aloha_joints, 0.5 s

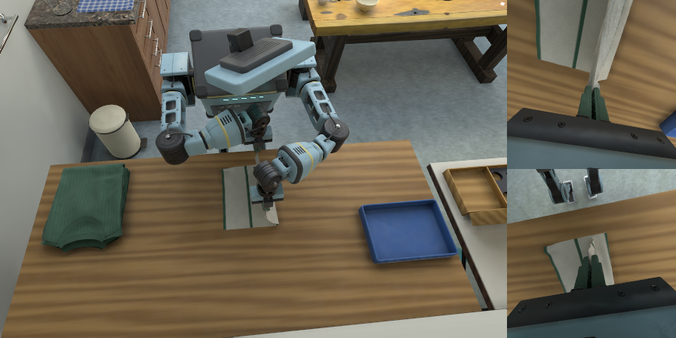R joints 125 6 -84 116 97 -93 109, 323 45 154, 0 1 -100, -2 100 1, 3. L joints 119 14 -80 78 82 -97 64, 581 46 154, 11 1 -99, -1 100 1, 3. Torso joints 374. Base. Camera 985 -55 1172, -49 6 -87, 12 99 1
[2.085, 0.245, -1.399, 1.368, 1.435, -1.698, 1.115, 0.03, 2.176, 0.097, -1.467, 2.016, 1.698, -1.626, 1.905, 0.03, 0.374, 0.000, 0.000, 0.000]

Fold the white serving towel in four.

[2.039, 0.113, -1.440, 1.275, 1.358, -1.648, 1.153, 0.05, 2.103, 0.258, -1.519, 2.172, 1.608, -1.581, 1.892, 0.05, 0.374, 0.000, 0.000, 0.000]
